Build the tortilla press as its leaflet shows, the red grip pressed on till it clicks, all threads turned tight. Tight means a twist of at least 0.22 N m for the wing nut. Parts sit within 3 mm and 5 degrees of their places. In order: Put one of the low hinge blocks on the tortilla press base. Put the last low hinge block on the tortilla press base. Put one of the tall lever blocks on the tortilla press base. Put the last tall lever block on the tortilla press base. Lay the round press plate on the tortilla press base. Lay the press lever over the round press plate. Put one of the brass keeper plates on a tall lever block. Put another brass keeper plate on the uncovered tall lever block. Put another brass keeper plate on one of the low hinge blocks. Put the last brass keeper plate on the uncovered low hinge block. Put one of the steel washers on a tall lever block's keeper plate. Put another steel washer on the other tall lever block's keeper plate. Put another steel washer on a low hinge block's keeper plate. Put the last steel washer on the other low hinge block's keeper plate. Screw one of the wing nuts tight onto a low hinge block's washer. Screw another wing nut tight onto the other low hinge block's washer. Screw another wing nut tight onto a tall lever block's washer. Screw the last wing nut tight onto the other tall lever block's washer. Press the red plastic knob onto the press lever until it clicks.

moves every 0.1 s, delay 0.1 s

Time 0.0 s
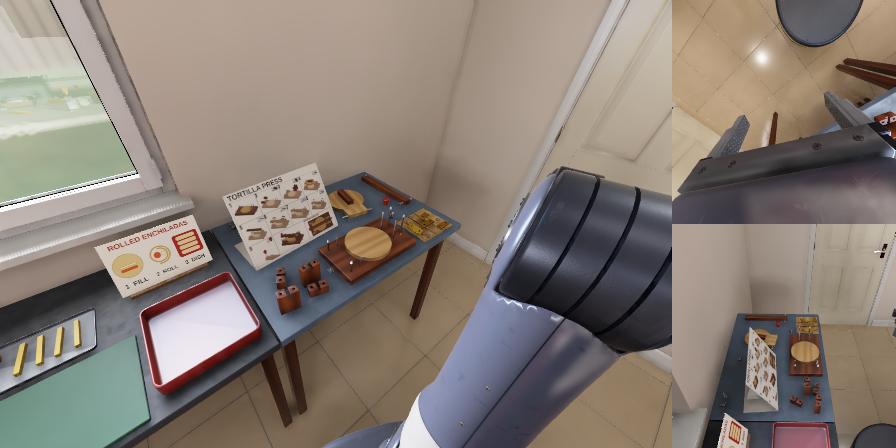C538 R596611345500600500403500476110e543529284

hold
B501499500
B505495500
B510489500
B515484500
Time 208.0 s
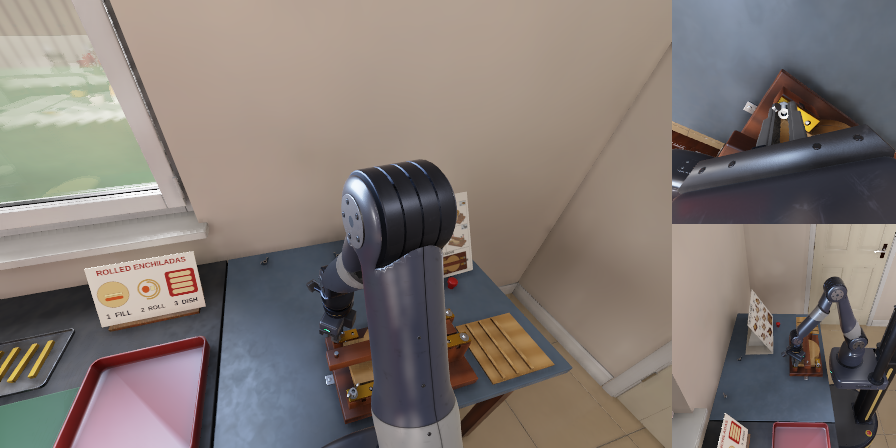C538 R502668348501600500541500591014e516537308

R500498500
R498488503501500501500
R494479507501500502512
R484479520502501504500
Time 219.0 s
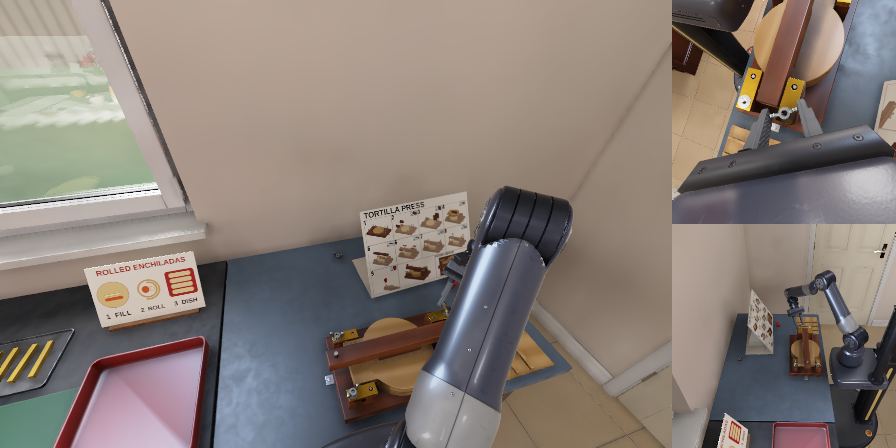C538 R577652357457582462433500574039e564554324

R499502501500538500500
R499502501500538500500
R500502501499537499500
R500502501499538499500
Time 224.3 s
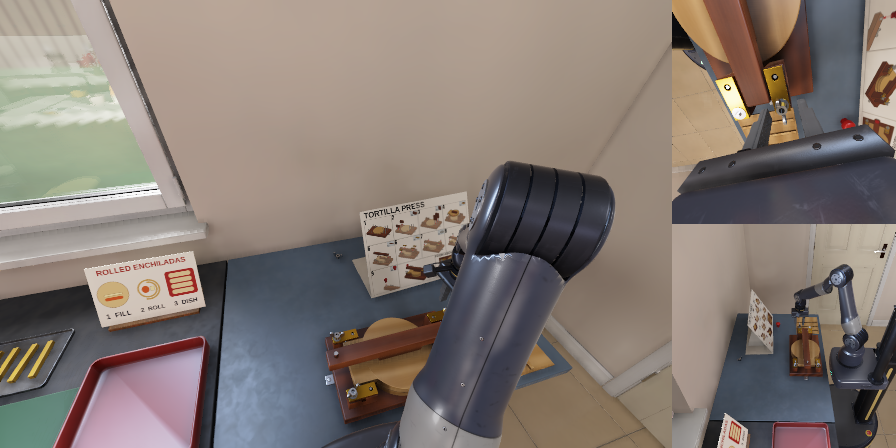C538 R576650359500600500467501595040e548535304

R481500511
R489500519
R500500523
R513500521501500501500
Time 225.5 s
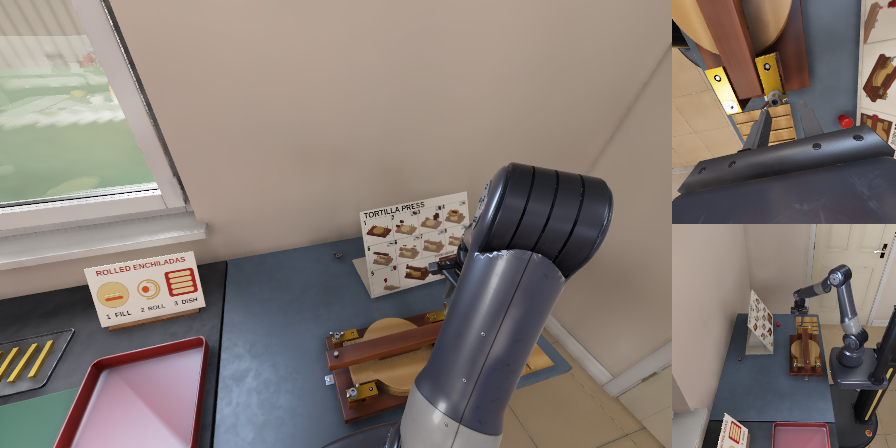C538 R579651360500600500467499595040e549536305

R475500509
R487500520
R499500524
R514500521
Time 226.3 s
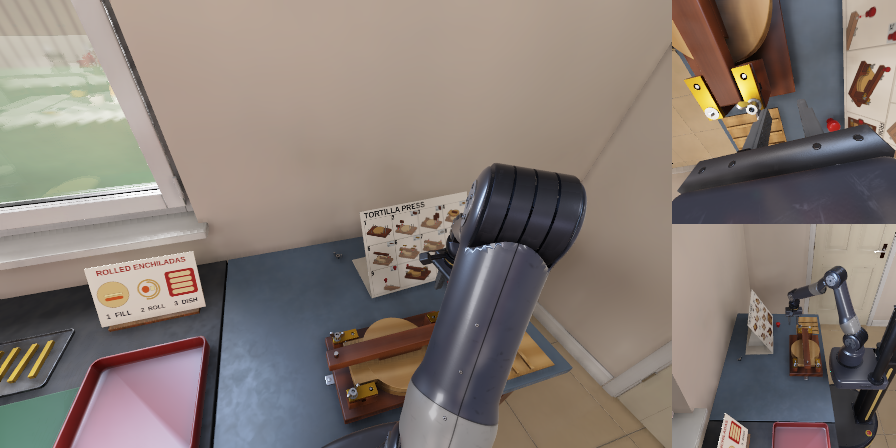C538 R578651369500600500468500595040e550539310

R501499475
R487499477
R475500483
R471500496
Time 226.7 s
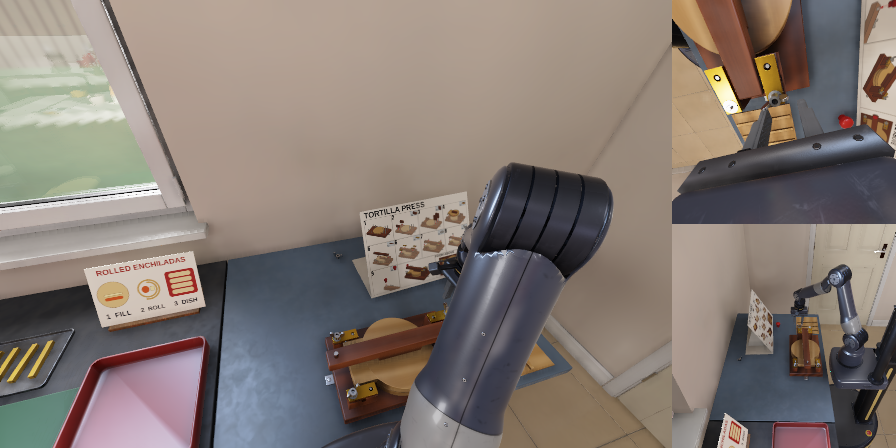C538 R579651360500600501467499595039e549536305

R475500509
R487500519
R499500524
R513500522
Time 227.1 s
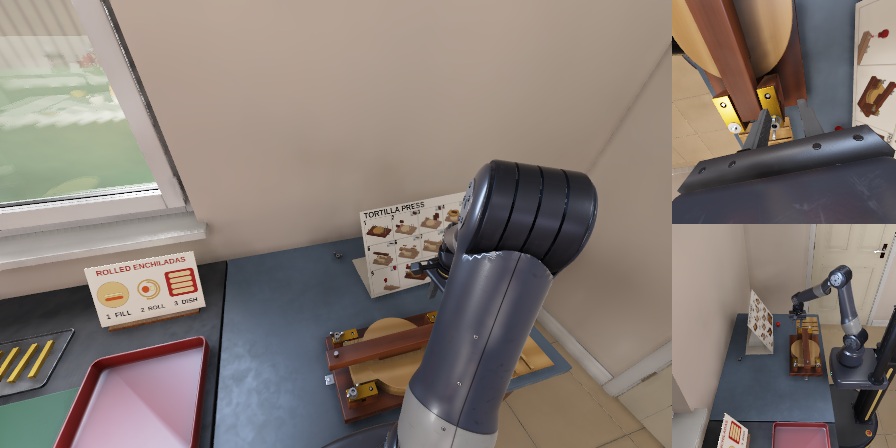C538 R570651363500600500467500594040e546536306

R525500515
R529500502
R525500490
R513500480
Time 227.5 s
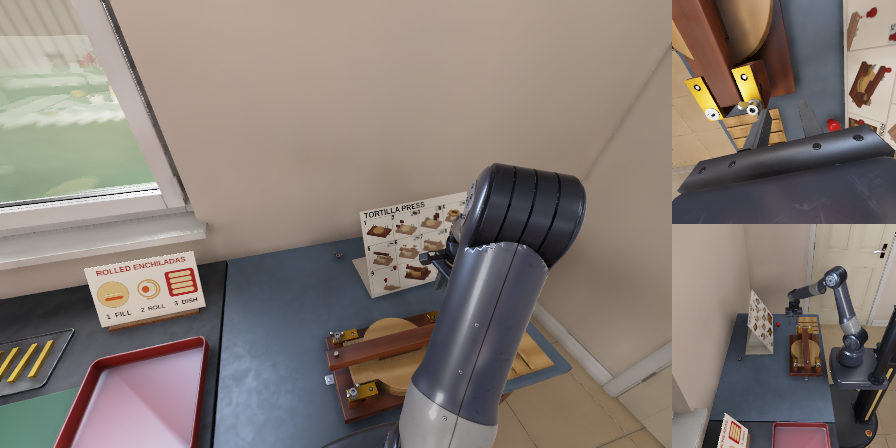C538 R578651369500600500468500595040e550539310

R501499476
R486499478
R474499483
R472500496
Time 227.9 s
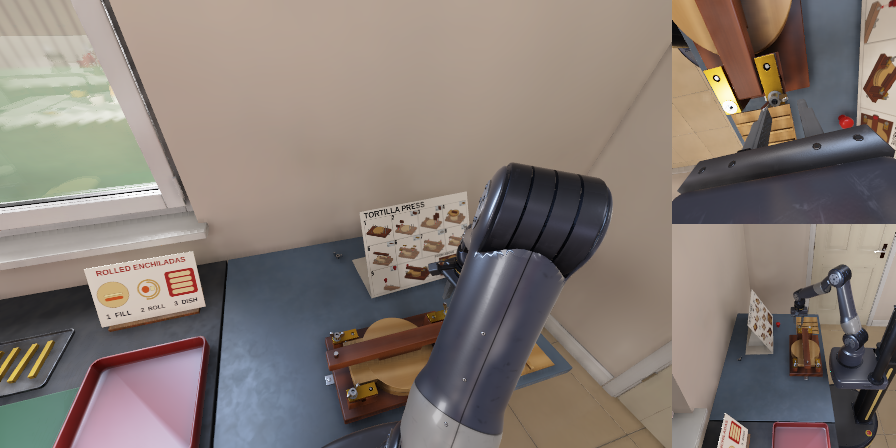C538 R579651360500600501467499595040e549536305

R476500509
R487500519
R499500524
R513500522
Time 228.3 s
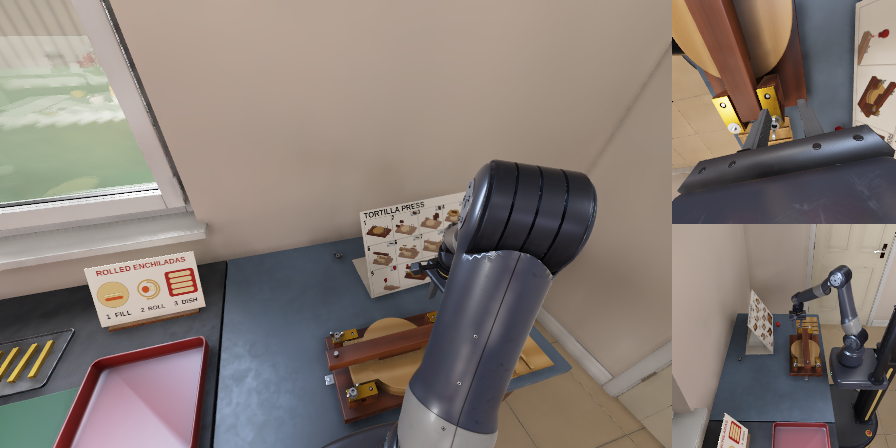C538 R570651362500600500467500594040e546536306

R525500516
R528500502
R524500490
R513500480
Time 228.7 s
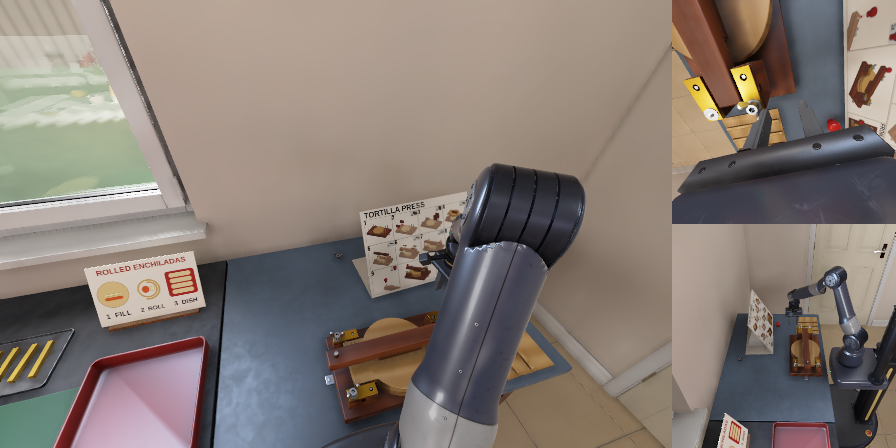C538 R578651369500600500468500595040e550539311

R502499475
R487499477
R474500483
R471500496
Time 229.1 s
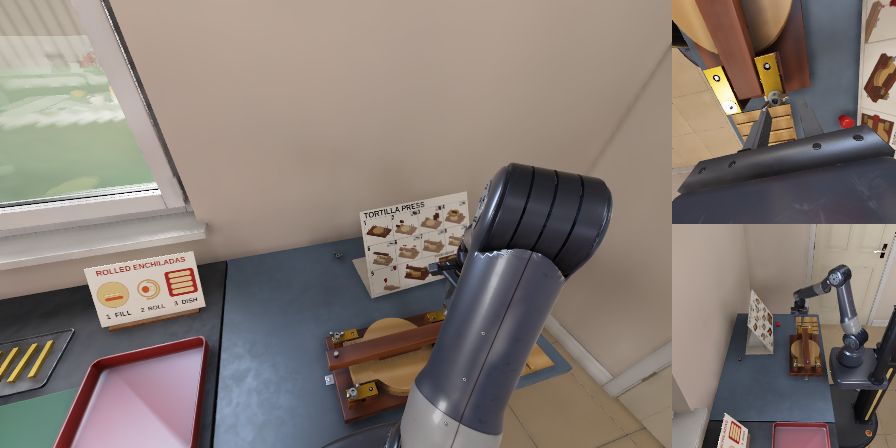C538 R579651360500600501467499595040e549536305

R475500509
R487500520
R499500524
R514500521
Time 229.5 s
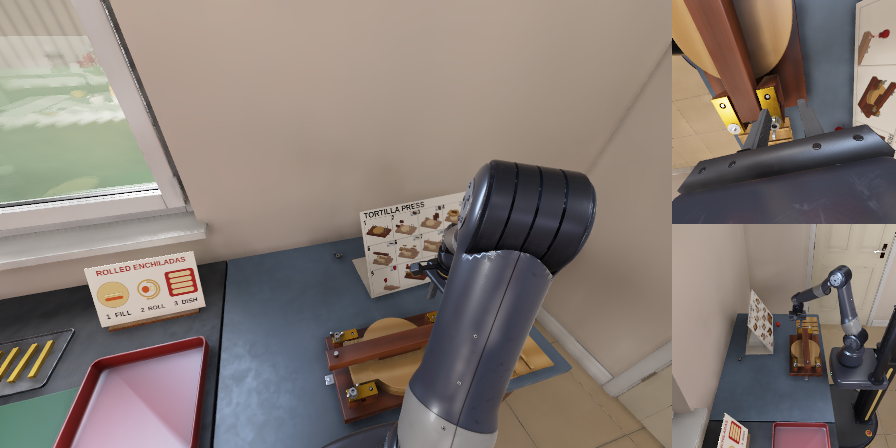C538 R570652363500600500467500594040e546536306

R526500514
R525500503
R518499495
R509494493
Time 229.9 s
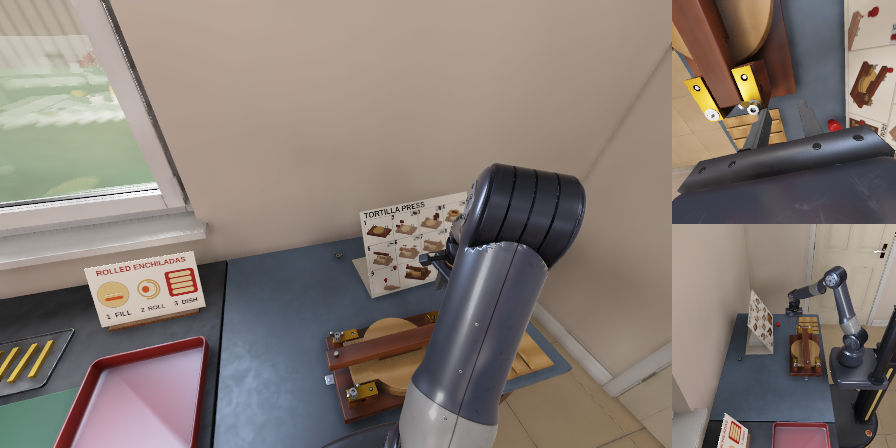C538 R578652369499600500468500595040e550539311

R503488495
R497490484500506499500
R492496469500514500500
R492509473500518500500
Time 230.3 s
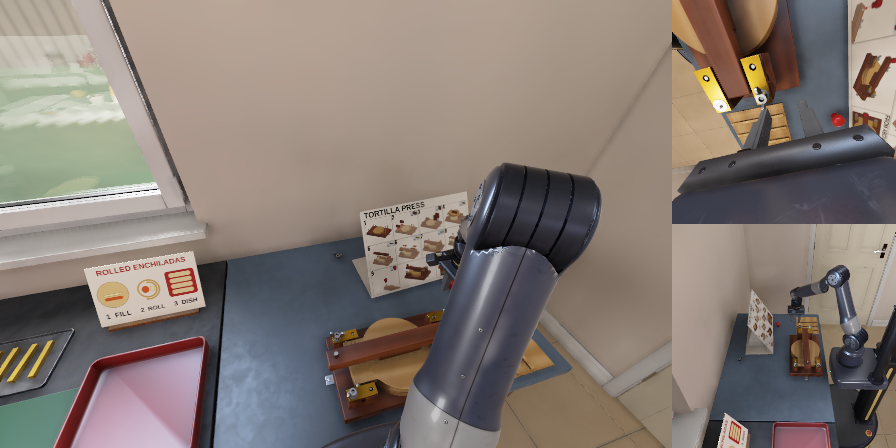C538 R579649365500600500471500596040e549537306

R497520489500518500500
R500518499499512500500
R500508500
hold
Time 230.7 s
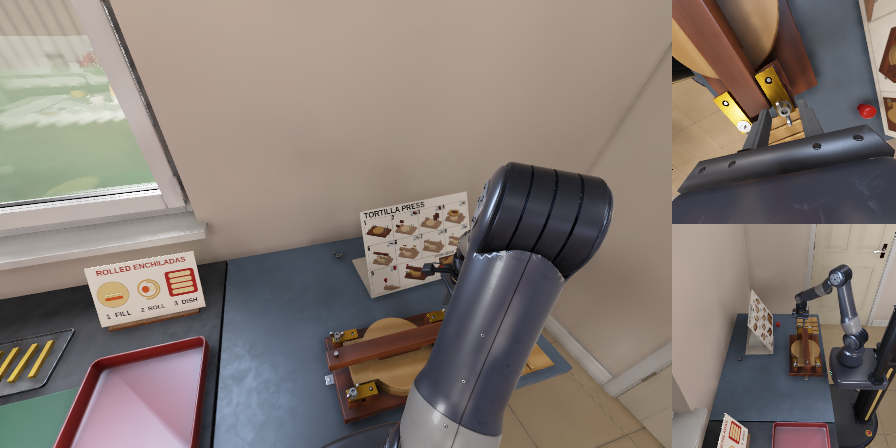C538 R578655358500600500494500600040e550537306

hold
R500499500500500500467
hold
hold
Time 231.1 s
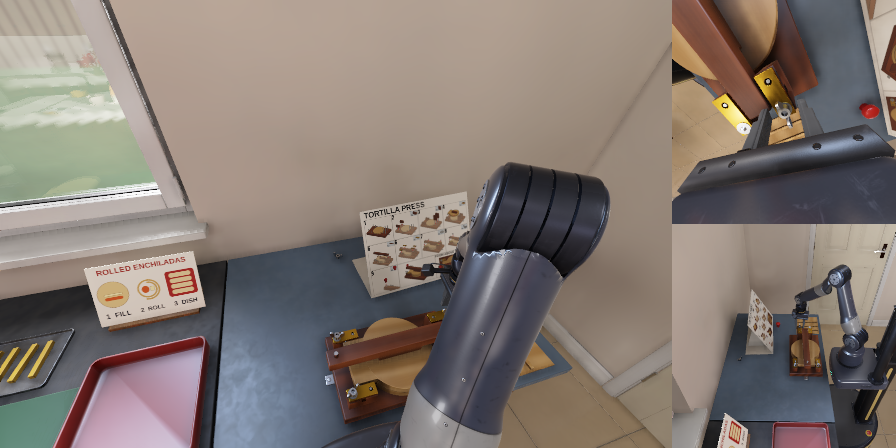C538 R577655358500600500495500600037e550537306

hold
hold
hold
hold
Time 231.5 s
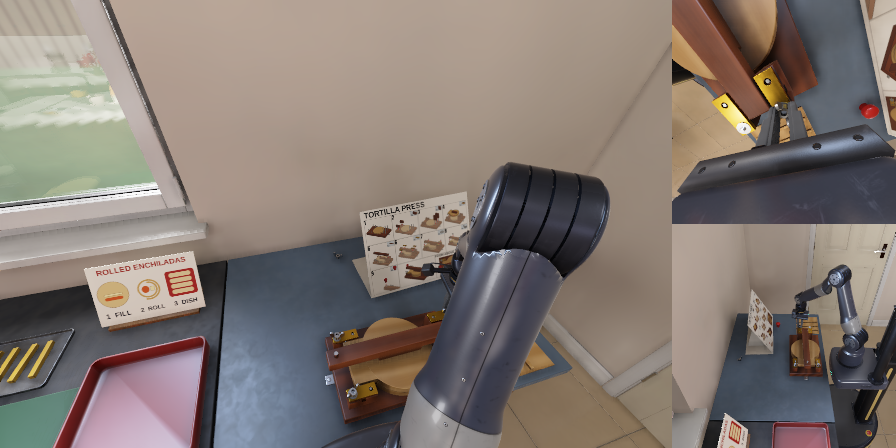C538 R577655358500600500495500600014e550537306

hold
R500500499500519500500
R500500499500538500500
R500500499500542500500
R500500499500537500500
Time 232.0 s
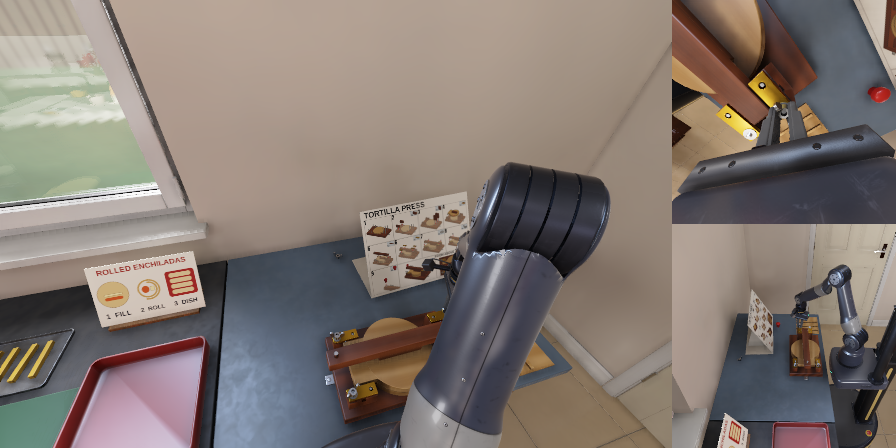C538 R577655358500600500523500597014e550537306

R500500499500531500500
R500500499500527500500
R500500499500522500500
R500500499500518500500
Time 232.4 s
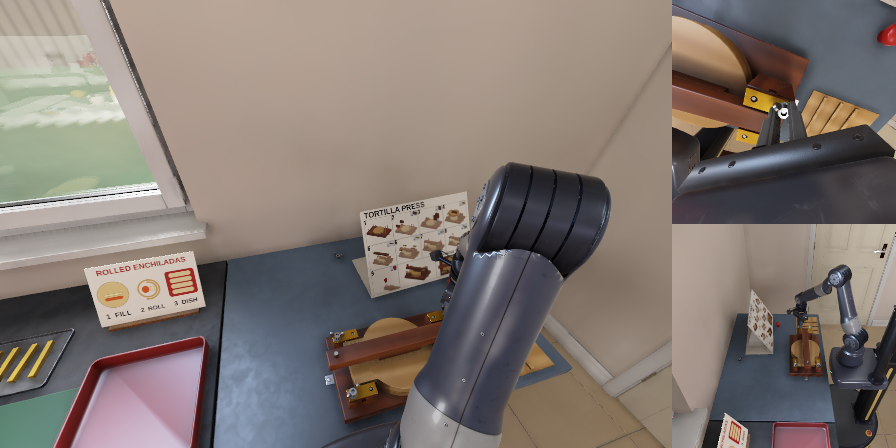C538 R578655358500600500567500575014e550537306

R500500500500516500500
R500500500500516500500
R500500500500516500500
R500500500500516500500
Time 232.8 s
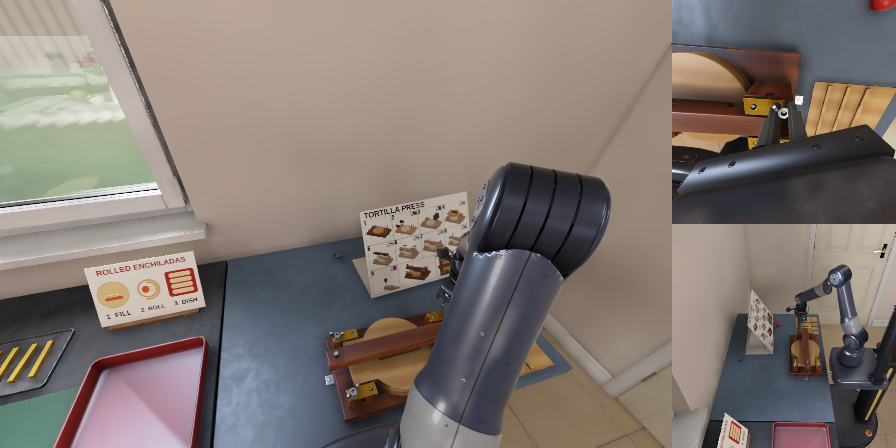C538 R578655358500600500584500555014e550537306

R500499500500516500500
R500499500500516500500
R500499499500512500500
R500499499500508500500
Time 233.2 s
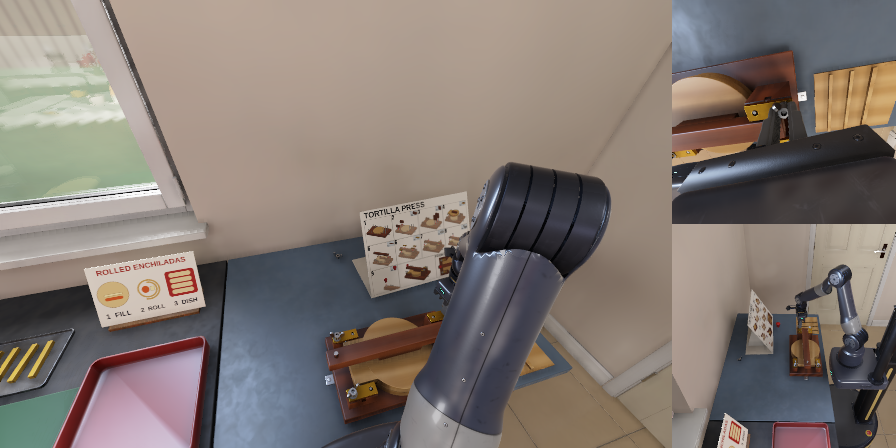C538 R577655358500600500594500534014e550537306

R500499499500506500500
R500499499500506500500
R500499500499506500500
R500499500499507500500
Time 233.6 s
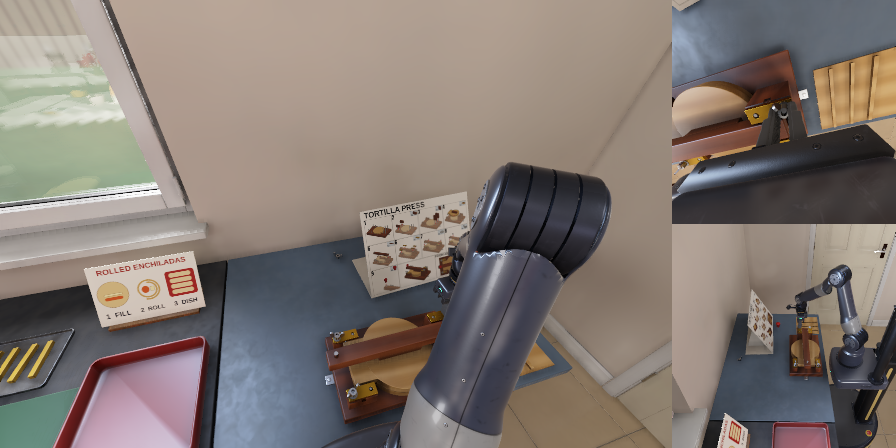C538 R577655358500600500597500525014e550537306

R500499500500507500500
R500499500500506500500
R500499500500506500500
R500499500500506500500
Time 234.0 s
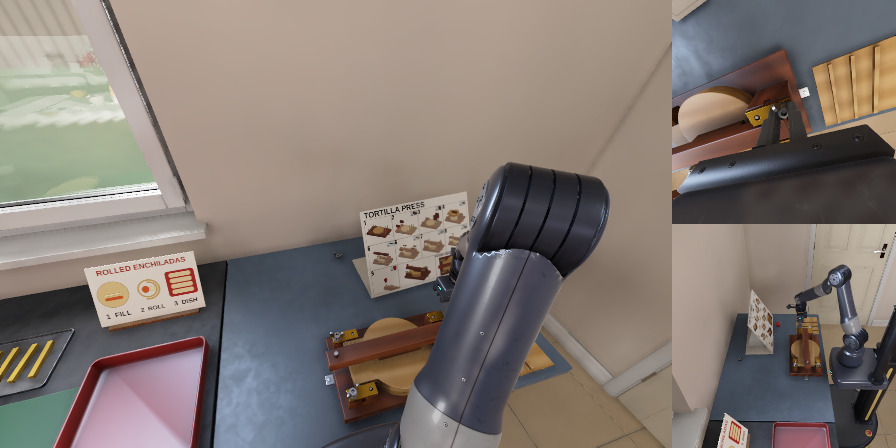C538 R577655358500600500599500517014e550537306

R500499500500507500500
R500499500500507500500
R500499500500507500500
R500499500500507500500
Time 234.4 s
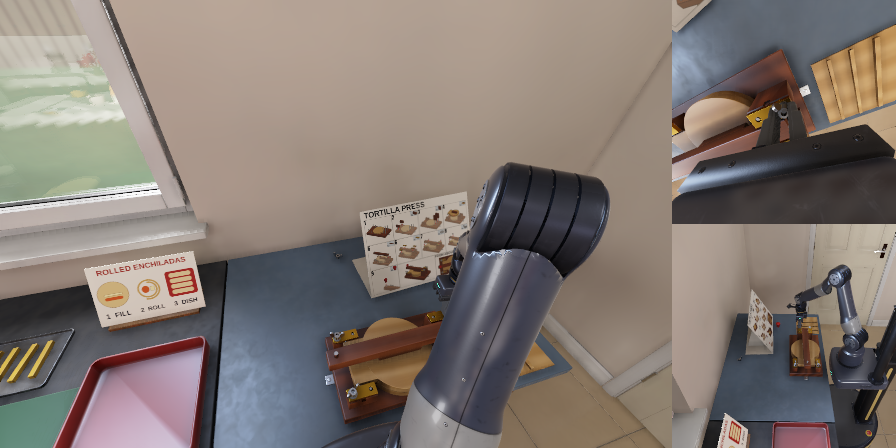C538 R577655358500600500600500509014e550537306

R500499500500507500500
R500500500500499500500
hold
hold
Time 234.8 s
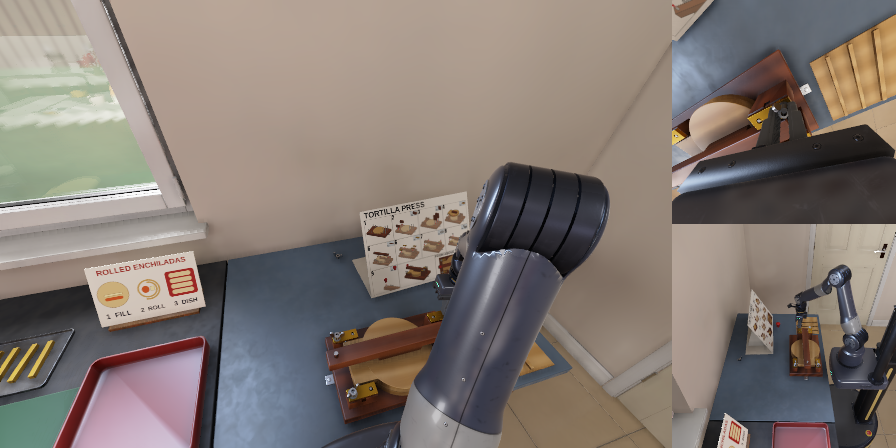C538 R577655358500600500600500504014e550537306

hold
hold
R500500499500500500516
R500498499
R500489500
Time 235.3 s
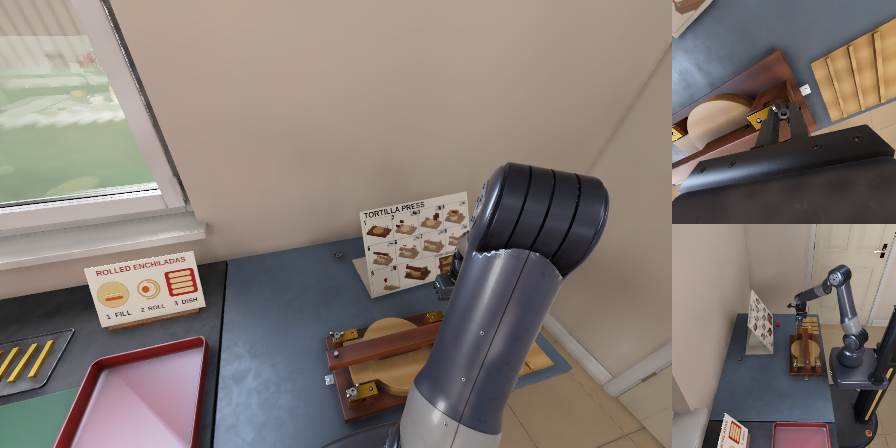C538 R577655358500600499600500505021e550537306

R497480501500498500507
R485479503500491500500
R471481506499483500504
R460485511498476499500
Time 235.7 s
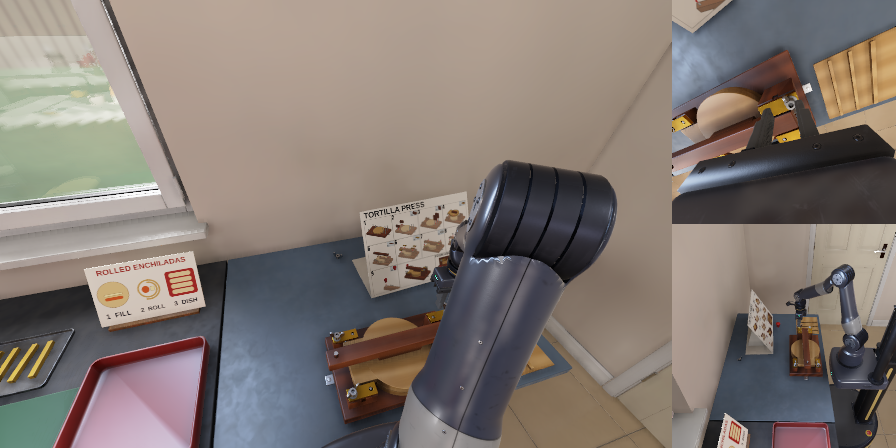C538 R573647359500600499599500515036e546534303

R454487515498472499504
R453490518498470499500
R455491520498469499503
R455492523498467499500
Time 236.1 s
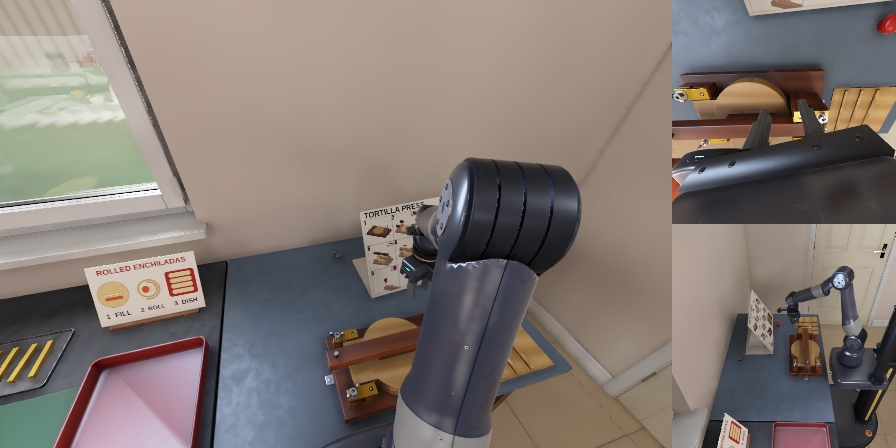C538 R553642366503600497584499555043e538533302

R456493526498466499504
R458494529498466499500
R461495531499467499503
R464496534499466498500
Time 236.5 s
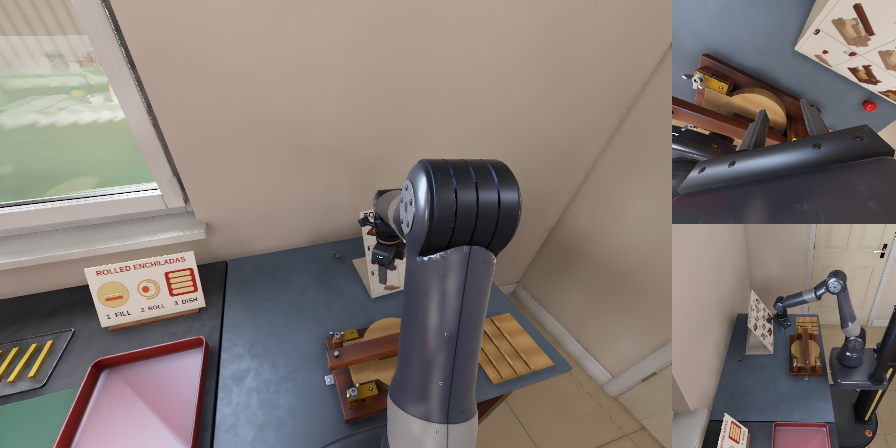C538 R534639379508600496546500589050e531535308

R465496537500465498503
R467497541500465498500
R471498543500465498500
R474499546501465498500
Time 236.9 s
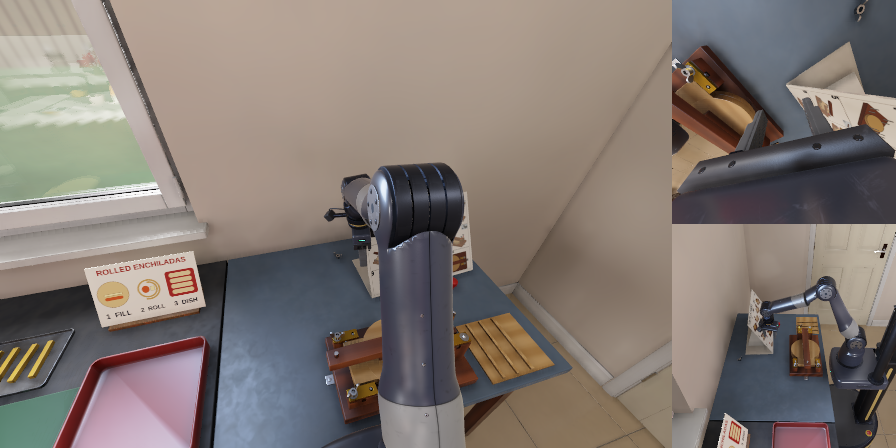C538 R520637396513599500494500600053e524542319

R477500547502466498500
R480501548502467498500
R482502550502467498500
R486504550502468498500
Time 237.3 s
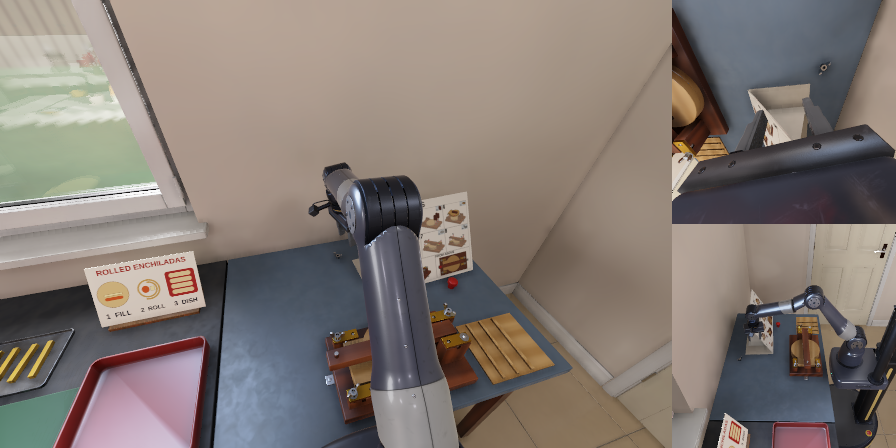C538 R509637417514599509445500584053e518553331

R488506550502469499500
R491510547502472499500
R494517542503476499500
R497527527502485500500
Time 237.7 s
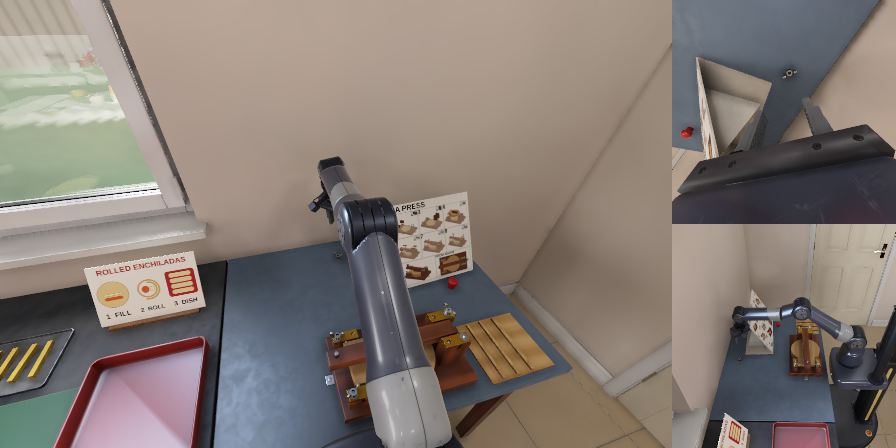C538 R504641438511598516414501551053e514571345

R500537510
R501545502501499501500
R501549499
R501545499501500500500
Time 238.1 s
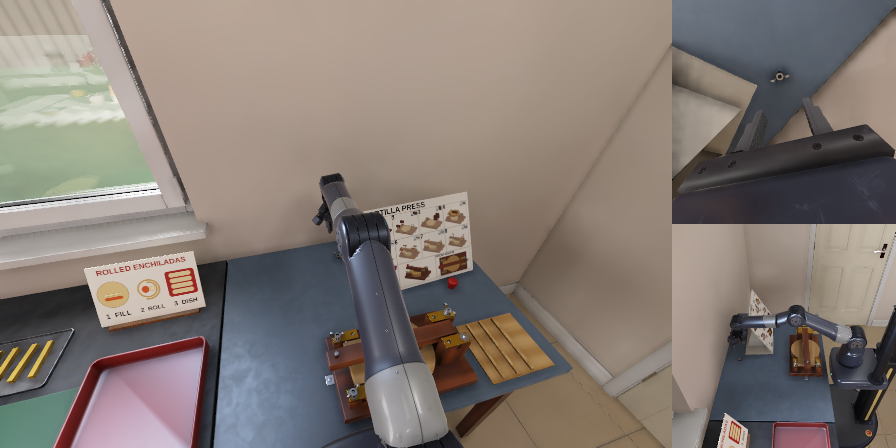C538 R503659443509598518410500543053e514583351

R501539499
R501527498
R501514499
R501504499
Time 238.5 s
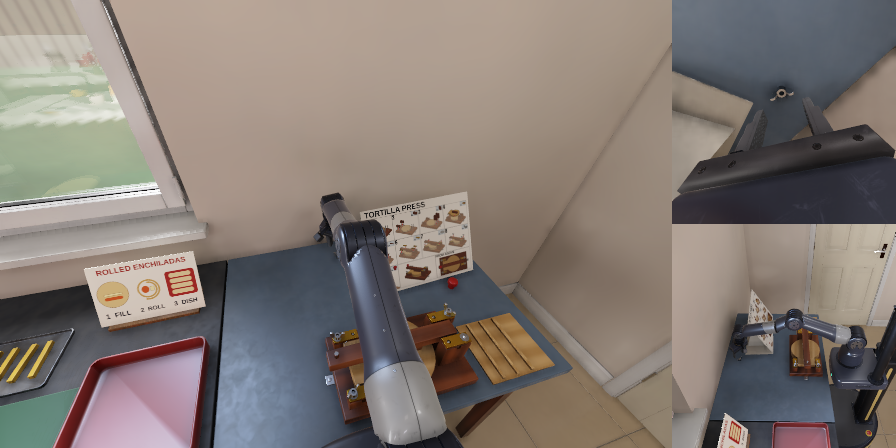C538 R504674443509598519410500543053e514590353

R500501499
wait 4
R501498499
R502498499
hold
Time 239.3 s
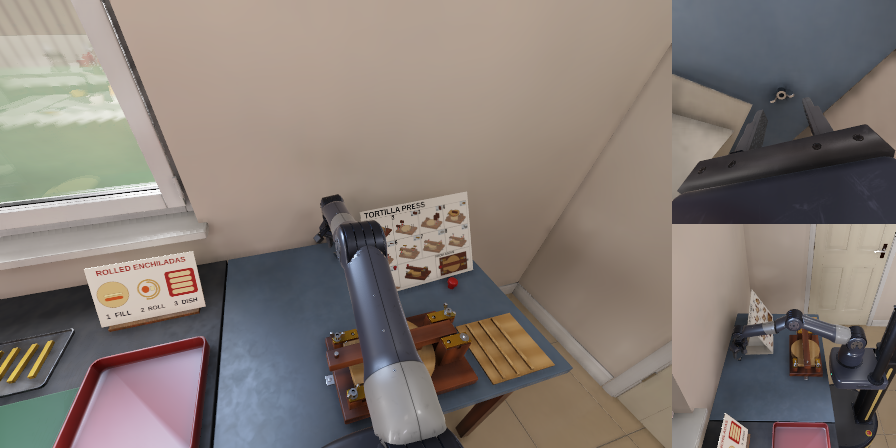C538 R504675443509598519410500543053e513590354

hold
R500499499
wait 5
R501508499
R501516499
